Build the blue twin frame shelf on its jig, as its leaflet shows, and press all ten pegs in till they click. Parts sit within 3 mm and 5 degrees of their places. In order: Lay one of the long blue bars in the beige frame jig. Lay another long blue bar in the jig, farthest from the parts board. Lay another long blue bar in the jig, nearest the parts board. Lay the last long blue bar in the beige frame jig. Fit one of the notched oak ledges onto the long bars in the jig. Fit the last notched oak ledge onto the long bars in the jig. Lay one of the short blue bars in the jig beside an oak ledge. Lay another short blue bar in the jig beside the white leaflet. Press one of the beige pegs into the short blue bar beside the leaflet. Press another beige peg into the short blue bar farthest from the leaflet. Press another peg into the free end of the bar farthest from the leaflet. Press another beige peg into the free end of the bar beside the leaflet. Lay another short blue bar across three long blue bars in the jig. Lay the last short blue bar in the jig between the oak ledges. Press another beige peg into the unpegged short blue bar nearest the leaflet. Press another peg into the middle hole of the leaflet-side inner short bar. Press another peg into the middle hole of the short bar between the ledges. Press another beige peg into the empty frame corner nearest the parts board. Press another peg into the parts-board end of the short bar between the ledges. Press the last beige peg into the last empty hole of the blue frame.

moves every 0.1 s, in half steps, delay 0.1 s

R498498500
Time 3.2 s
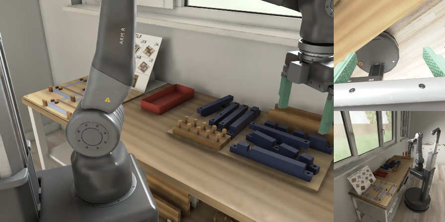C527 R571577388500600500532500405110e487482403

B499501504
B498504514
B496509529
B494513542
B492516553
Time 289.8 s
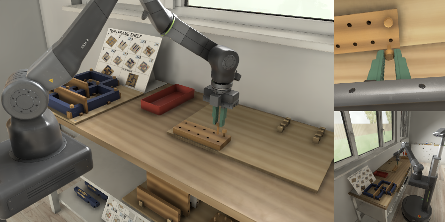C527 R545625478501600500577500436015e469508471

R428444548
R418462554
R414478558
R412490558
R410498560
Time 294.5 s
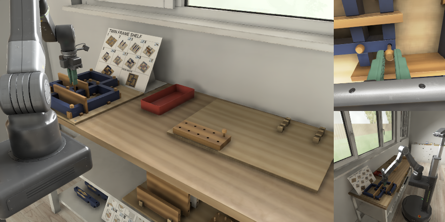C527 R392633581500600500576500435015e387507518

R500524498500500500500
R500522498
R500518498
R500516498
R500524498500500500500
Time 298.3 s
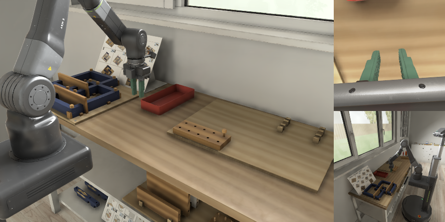C527 R479627529500600500576500435030e434496494

R588500444
R590500444
R590500444
R588500442500500500500
R588498444
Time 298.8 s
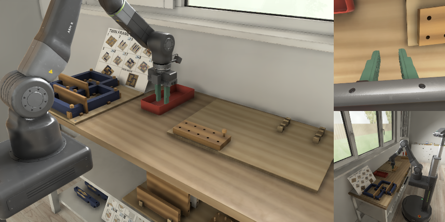C527 R502627516500600500576500435030e448499488

R590500444
R590500446
R588500444
R588500444
R588502444
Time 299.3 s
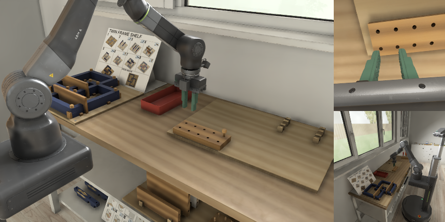C527 R527628501500600500576500435030e463506481

R588506446
R584510448
R576514452
R554516464
R532518478
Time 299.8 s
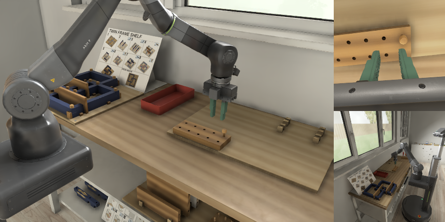C527 R551631486500600500576500435030e477517476

R512510492
R502502498
hold
hold
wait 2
R494498502
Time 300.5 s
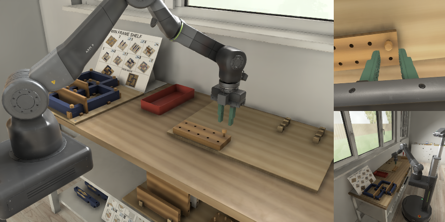C527 R553633485500600500576500435030e479519476

hold
hold
hold
R498510502
R500524502
R500530502
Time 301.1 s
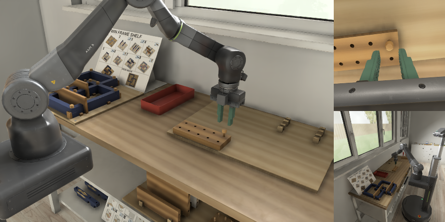C527 R553636486500600500576500435030e480520476

R498532500
R496526500
R498518500
R498508500
R498502500
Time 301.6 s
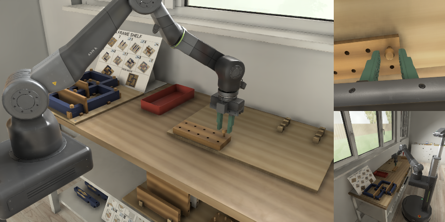C527 R553642486500600500576500435030e482524477

hold
R498498500502500500470
hold
hold
hold
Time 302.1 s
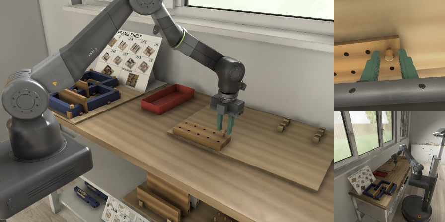C527 R553642486500600501576501435025e483524477

hold
hold
hold
hold
R496476500
R496452500
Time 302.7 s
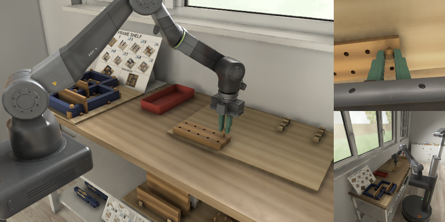C527 R553640486500600501576501435015e482523477

R496428500
R492416502
R470420518
R446436534
R426456548
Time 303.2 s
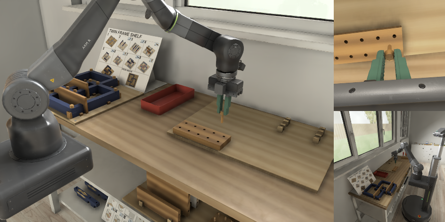C527 R545620491500600501576500435015e471511476

R414474554
R410486558
R410492558500500500500
R408496558
R408500558
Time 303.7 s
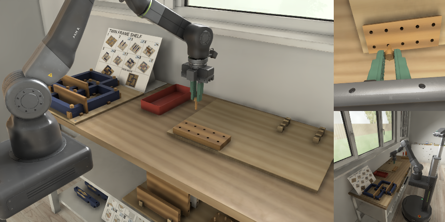C527 R521617507501600500576500435015e455500481

R408502558
R408502558
R408502558
R410504558
R410504558
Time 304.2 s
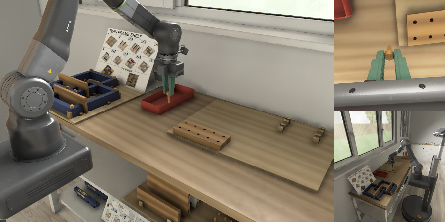C527 R496619523501600500576500435015e440495487

R408504558
R408502558
R410502558
R410504556
R410502556
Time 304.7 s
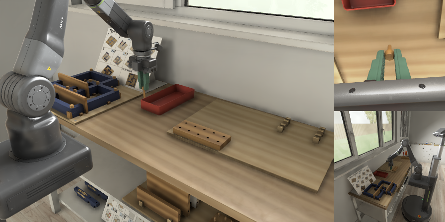C527 R470620539501600500576500435015e427493493

R410502558
R410502558
R410504556
R410504556
R410502558
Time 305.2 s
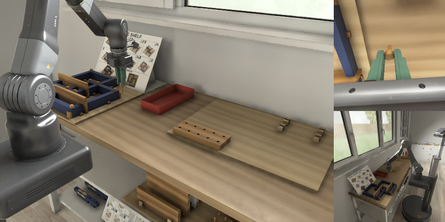C527 R448621553501600500576500435015e415494499

R410502556
R412504556
R412502556
R410502556
R410502556
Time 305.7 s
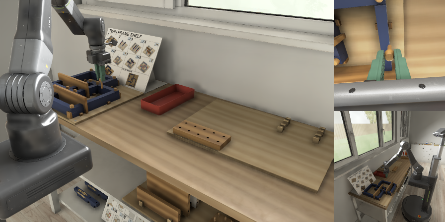C527 R420622571501600500576500435015e403497507

R412504558
R412504556
R412502556
R412502556
R412502556
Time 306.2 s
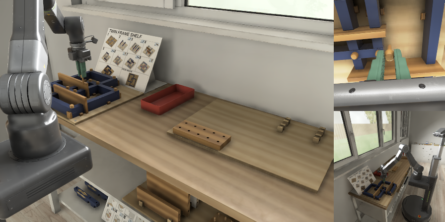C527 R395623587501600500576500435015e391504515

R410502556
R410504556
R412504556
R412506556
R414508554
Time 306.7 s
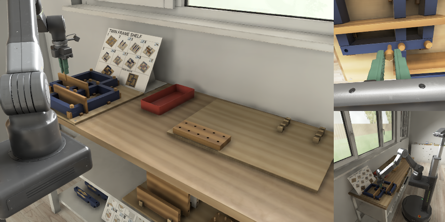C527 R370625603501600500576500435015e378514524

R416512552
R422516550
R444520536
R466520520
R486510508
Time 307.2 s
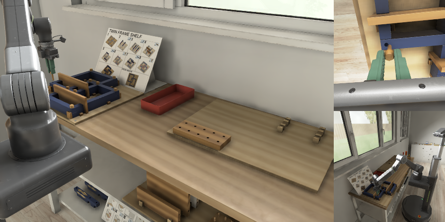C527 R355630613501600500576500435015e368527531

hold
hold
hold
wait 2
R502498496
hold
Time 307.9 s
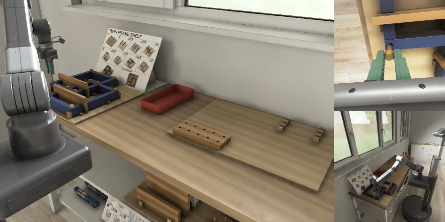C527 R355630613500600501576500435015e368528532

R502498496
hold
hold
R500502496500500502500
R500506496
R500514496
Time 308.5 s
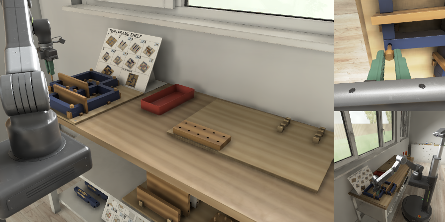C527 R355631612500600500576501435015e368528532

R500520496
R500524498
R500524498
R502520498
R500520498
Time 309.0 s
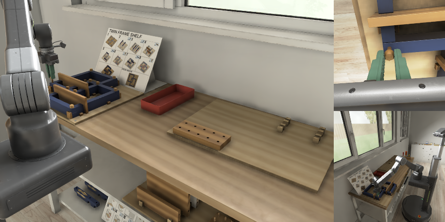C527 R355637612499600500576501435015e367531533

R500520498
R500526498
R500530498
R502522498
hold
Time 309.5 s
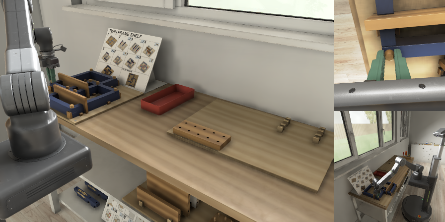C527 R355641612500600500576501435015e367533535

hold
R500504498
R500500498500500500512
R500498498
hold
hold
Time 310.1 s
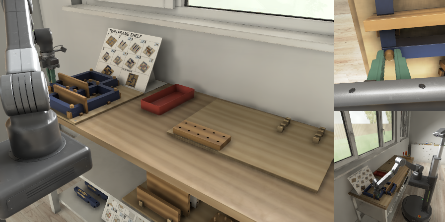C527 R355641612500600500576501435023e367533534

hold
hold
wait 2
R502478496
R502454494
R502428488
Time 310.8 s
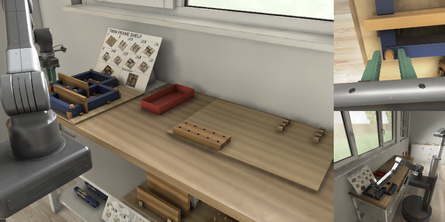C527 R355637612500600501576501435027e368530533

R502412478500500500540
R504404464500500500540
R506406450500500500540
R510416436500500500540
R512426424500500500540
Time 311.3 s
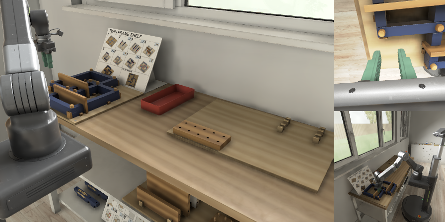C527 R356613601499600501576501435048e372511519

R512436416498500500540
R512440412498500500522
R512444414
R512448420
R510460438498500498500
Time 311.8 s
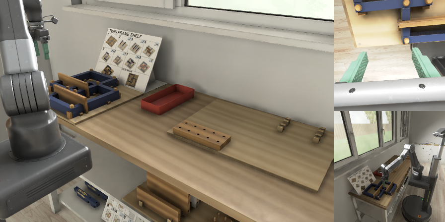C527 R360596579499600501576501435090e378494498

R506472460
R502486480
hold
R502500498
hold
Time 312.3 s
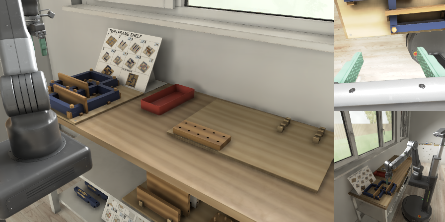C527 R361593573500600500576500435090e379491493

hold
hold
hold
hold
hold
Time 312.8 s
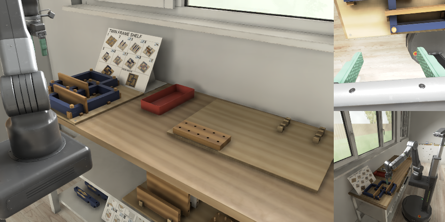C527 R361593573500600500576500435090e379491493

hold
hold
hold
hold
hold
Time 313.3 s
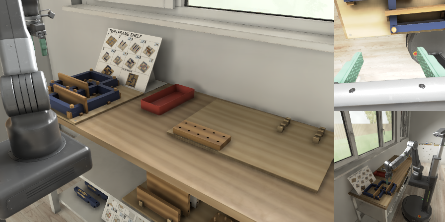C527 R361593573500600500576500435090e379491493

done
